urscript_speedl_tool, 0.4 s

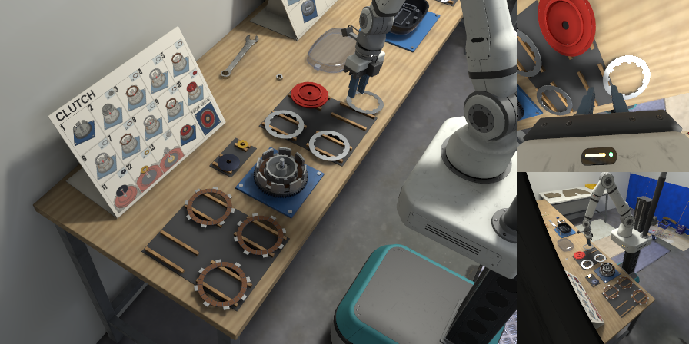R 299 1046 1158, -8 99 -10, 76 13 63, 30. Base. Camera 1118, 1 77 63, 100 -2 0

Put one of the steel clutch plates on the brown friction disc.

speedl(in_tool([0.004, 0.026, 0.056, 0.00, 0.00, 0.00]), a=5)
rq_move(186)
set_base([0.000, 0.000, 0.000])
